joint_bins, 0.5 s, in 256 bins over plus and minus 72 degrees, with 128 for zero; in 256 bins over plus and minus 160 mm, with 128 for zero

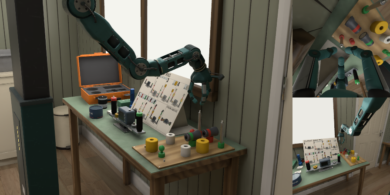R joints 4 36 71 11 -68 165, 640 -19 174, 1 1 -100, -98 -19 -1, 26, tips 0 -22 152, 18 10 152, -18 11 153. Torso joints 731. Base. Camera -346 -1297 635, 46 85 -27, 88 -48 0

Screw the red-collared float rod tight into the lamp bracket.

129 127 121 128 135 127 44 128 128 128 128 128 128 128 128 128 128 128 128 128
